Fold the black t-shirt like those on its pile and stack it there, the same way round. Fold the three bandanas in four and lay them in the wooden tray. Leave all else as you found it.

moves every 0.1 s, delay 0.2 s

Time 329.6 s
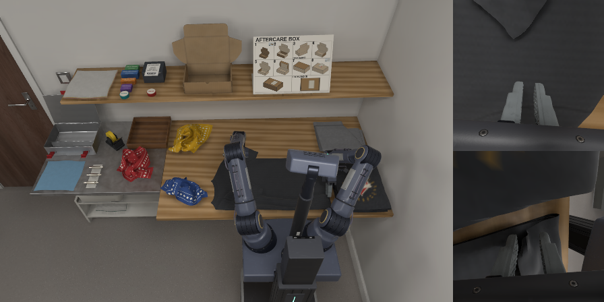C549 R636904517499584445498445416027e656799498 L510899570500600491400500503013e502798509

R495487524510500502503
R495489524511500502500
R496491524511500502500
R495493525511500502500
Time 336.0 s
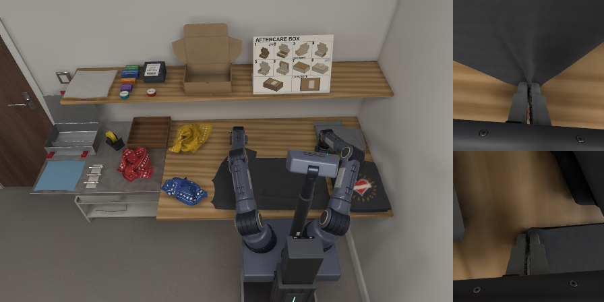C549 R637911585500600500497500400003e648817515 L510910621501593537400500503003e507828526

hold
L500503498499500500500
hold
hold
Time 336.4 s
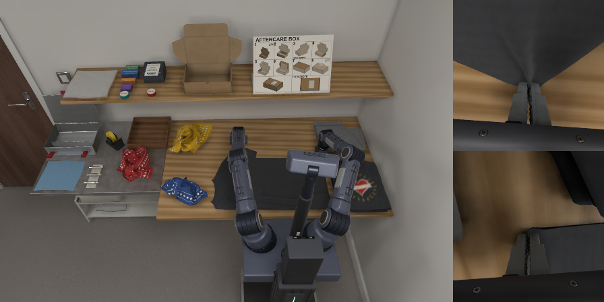C549 R637911585500600500497500400003e648817515 L510910621501593537400500503003e507828526

R501501498 L500499497
R501499497 L501494494
R501496496 L502486492
R501493495 L502478489
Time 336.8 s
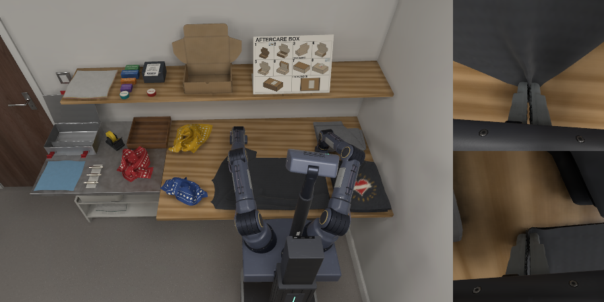C549 R637911585500600500497500400003e648817515 L510910621501593536400500502003e507828526

R501489494500500501500 L502472486501500500500
R500488494 L503470483
R501488493 L504469481501500500500
R501488492501499500500 L503471480
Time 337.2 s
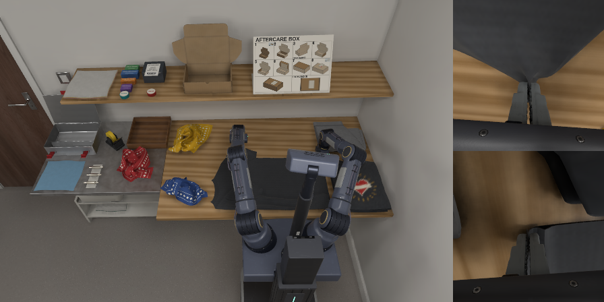C549 R637908583500600500497500400003e649815513 L510901616501593537400500502003e506818522

R501488492502499501500 L504471478501500500500
R501488492503500501500 L505471477
R502488491503500501500 L505471476501500501500
R502488490503500500500 L505473475501500501500
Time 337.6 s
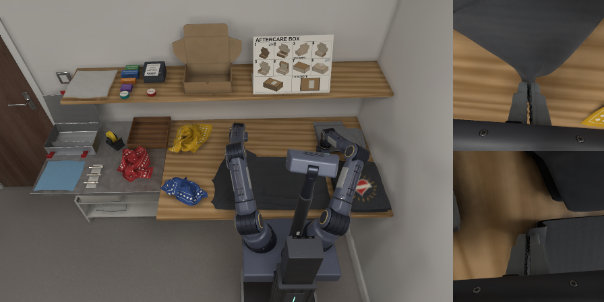C549 R637903580499600502498502400003e650810510 L510888607501592538400500502003e504804514

R502490489503500500500 L505477473501500500500
R501491489503500501500 L505480473501500500500
R502491489504500501500 L505483471502500500500
R503491488505500501500 L506484469502500500500
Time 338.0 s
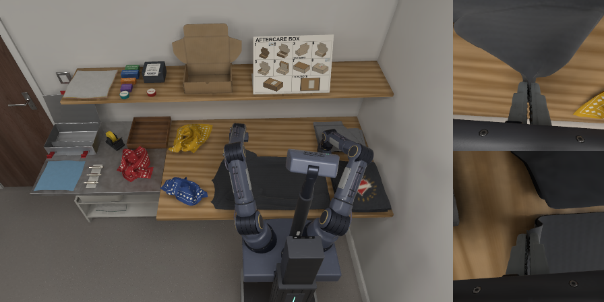C549 R637899576500600506498506400003e651803505 L510878597501592540400500502003e503792503

R503492486505500501500 L506486467502500500500
R503492485505500501500 L506487466502500500500
R503493485505500501500 L507489465502500500500
R503495484505500501500 L506491465502500501500
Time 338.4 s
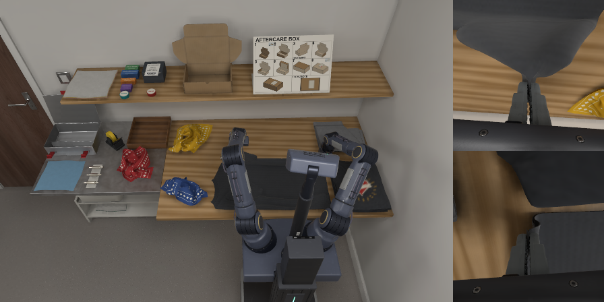C549 R637895571500599513498513401003e653797498 L510871583501590543400500502003e500782491

R503497484505500501500 L506494465503500501500
R503498484506500501500 L506498466503500500500
R503501483507500501500 L507504466503500500500
R503503482508500501500 L507509466503500501500
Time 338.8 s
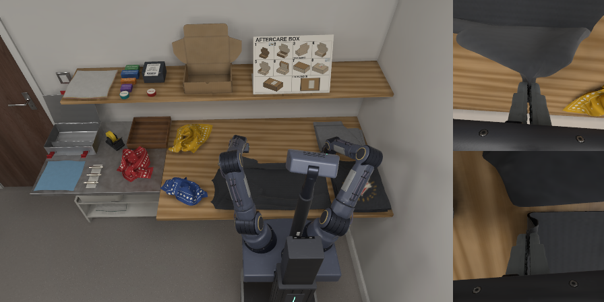C549 R637893564500598521498521402003e654791491 L509868569501588547400500502003e498775476

R503505483508500501500 L507513467504500501500
R503507483508500502500 L506516468504500501500
R503507485508500502500 L505518471504500501500
R503506487508500501500 L505519473504500501500
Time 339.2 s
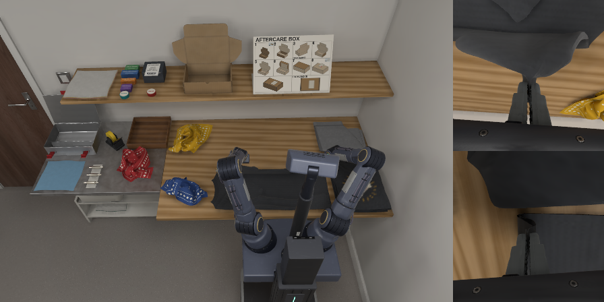C549 R637895557501595532498532405003e653786484 L509873554501585552400500502003e496772466

R502506490506500501500 L504517478503500500500
R501505492504500501500 L504516484
R501504494504500500500 L503516487501500500500
R501504495504500500500 L503515488502500500500
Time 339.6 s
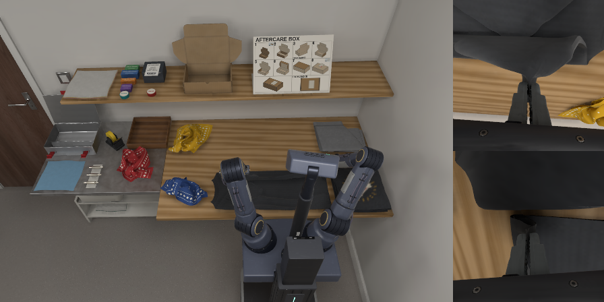C549 R637898552500591541498541409003e649783482 L508880544501583556400500502003e500771462

R501505495504500501500 L502513488503500501500
R500507493 L501515488503500501500
R500507492502500501500 L501516489503500501500
R501505493504500501500e435501505 L501519489503500500500
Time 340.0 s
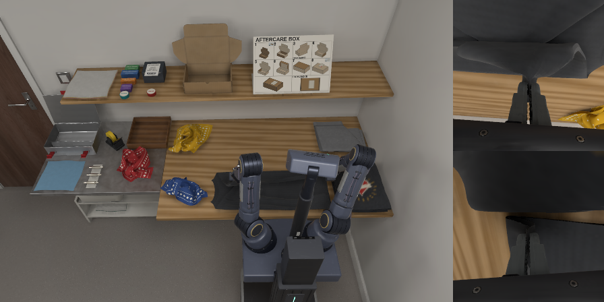C549 R637901550500589546498546411003e642781484 L509887539501581559400500502003e518770468

R502505495506500500500 L502525487503500500500
R502506496506500500500 L501528487503500500500
R503508496505500500500 L502526488504500501500
R503507496505500500500 L502521491e510532541
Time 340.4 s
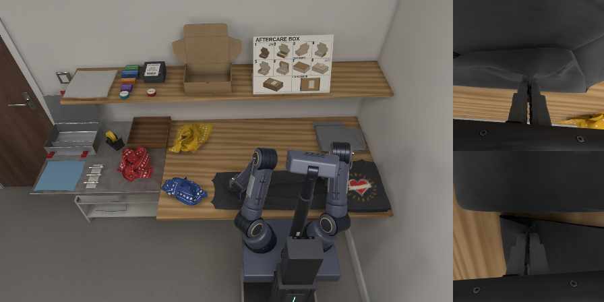C549 R636904547500586551498551414003e619781491 L508896534501579562400500502003e535777481

R502506496 L501515494502500500500e506525529
R501503498502500500500 L501510496e501516517
hold
hold
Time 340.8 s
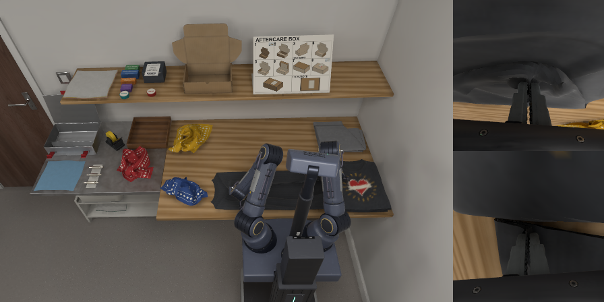C549 R636907546501583555499555417003e610786497 L508905531501576565400500502003e544790497

hold
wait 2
R500499499500500500510 L500500499501500500510
R499499499500501501517 L500499500501500500518
R499498499
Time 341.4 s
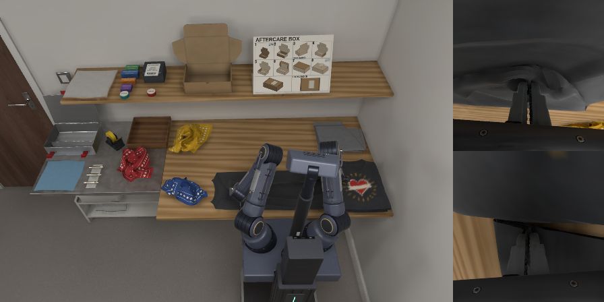C549 R637907546501583555499556417003e609786497 L508905531501576565400500502003e544792499

R500496497501500500522 L500496499500501500513
R501492490500500500500 L501491494495501499500
R503489483497500500500 L503485490490500498497
R504488480494502500500 L503482490487500497500
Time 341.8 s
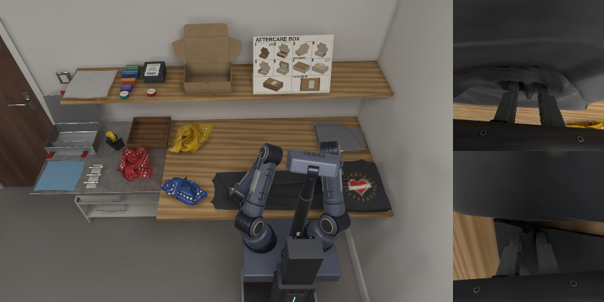C549 R636906546501583556498556417025e609786496 L508905531502576565400500503024e543791499

R503489480493503500503 L502484493486500497500
R501493485493503500500 L500489496488500498500
R501496491494502500500 L500493499492500499500
R501497495496502500500 L498495502495500500500
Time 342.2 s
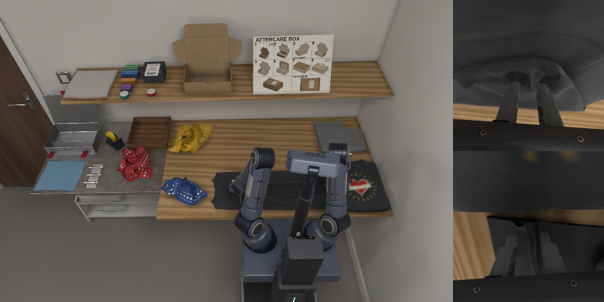C549 R636902538501587550495550414028e617778486 L509898528503586551400501503021e530775479

R501499494495502500500 L498497503495500500500
R500499493495502500500 L499497502495499499500e448503479
R502494496497503500500 L498492503496499500500
R502493495495503500500 L498490503494500499500
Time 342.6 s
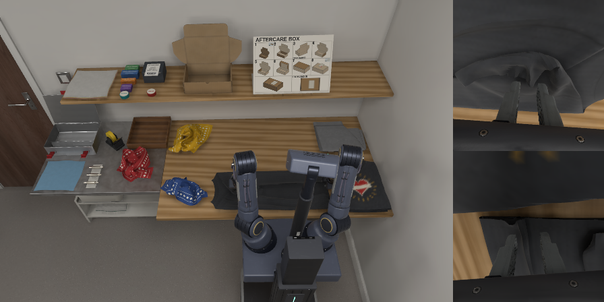C549 R636901535501590543491543410028e629776480 L509896528502591542400500503021e509772472

R503493494493504500500 L499491504492501499500
R502494492492505501503 L501493505490501498497
R500493491490506501500 L501495507488500497500
R500492490489507501500 L499497508488500497496
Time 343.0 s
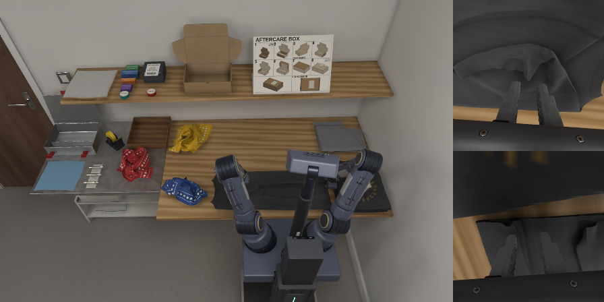C549 R637899533502593536486536408028e645777473 L508893530500594534400499502021e494774468

R500492490489508500500 L499499508490500498500
R501492491489510500500 L499499509491500498500
R501493492489510500500 L498499510491500498500
R502493492489510499500 L498500510492500498500
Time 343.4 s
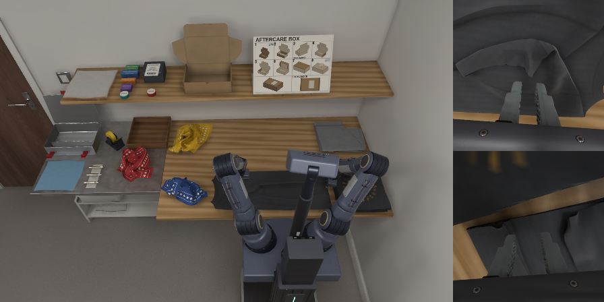C549 R636896529501598522475521406031e649777469 L508892534500598518400500502017e492776473

R501494493490509499500 L498501509493500499500
R500494495492508500503 L498501508494500499497
R500496497494506500500 L499500506496500499500
R501497497496504500500 L499500504497500500500
